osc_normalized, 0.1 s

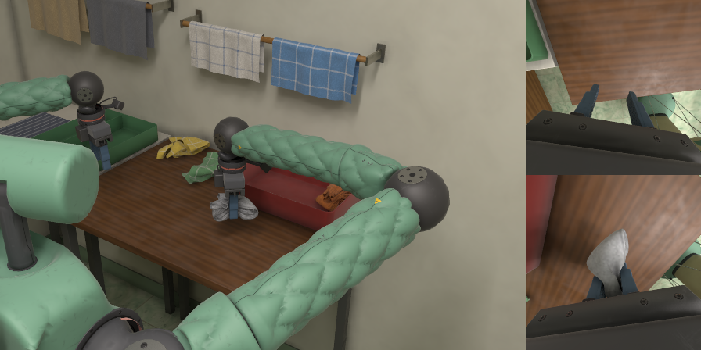R 673 59 93, 0 0 -100, -74 -68 0, 22. L 598 439 151, 8 -3 -100, -34 -94 0, 50. Camera -357 -710 903, 73 48 -48, 56 -83 2

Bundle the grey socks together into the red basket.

[0.041, -0.023, 0.050, -0.002, 0.001, -0.026, 0.61, 0.000, 0.000, 0.000, 0.000, 0.000, 0.000, 0.08]
